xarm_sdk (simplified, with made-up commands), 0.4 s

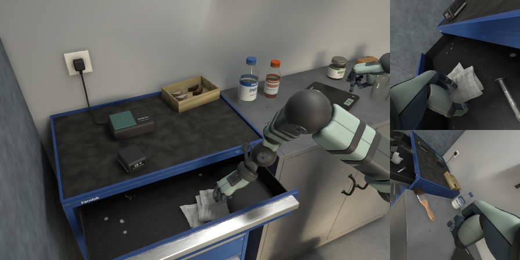R 415 -60 281, 15 9 -98, 85 49 18, 0, tips 18 37 68, 15 40 105, 5 36 62, -8 34 56. L 411 457 50, 13 -2 -99, -11 -99 0, 26, tips 13 -13 105, 13 -67 105, 6 -36 62, -8 -34 56. Camera -87 864 806, 68 -41 -61, -51 -86 0
right.set_servo_cartesian([414.7, -60.4, 280.7, 169.7, -0.1, 120.2])
right.set_gripper_position(0)
right.move_thumb(17.6, 36.9, 67.7)
right.move_index(14.8, 40.0, 104.6)
right.move_middle(5.2, 36.4, 62.3)
right.move_ring(-8.2, 34.1, 55.9)
left.set_servo_cartesian([410.9, 456.9, 49.6, 179.7, -7.7, -6.4])
left.set_gripper_position(274)
left.move_thumb(12.8, -12.9, 104.9)
left.move_index(12.8, -66.7, 105.2)
left.move_middle(5.5, -36.4, 62.5)
left.move_ring(-8.1, -33.9, 55.6)

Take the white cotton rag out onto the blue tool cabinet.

right.set_servo_cartesian([414.1, -60.3, 281.1, 169.6, -0.1, 120.2])
right.move_thumb(17.8, 37.5, 67.2)
right.move_index(14.8, 39.9, 104.6)
right.move_middle(4.8, 36.8, 62.6)
right.move_ring(-8.0, 33.8, 56.0)
left.set_servo_cartesian([411.6, 467.9, 84.2, 179.7, -7.7, -6.4])
left.set_gripper_position(273)
left.move_thumb(12.9, -12.7, 104.9)
left.move_index(12.8, -65.6, 105.2)
left.move_middle(5.5, -36.4, 62.6)
left.move_ring(-8.1, -33.9, 55.7)
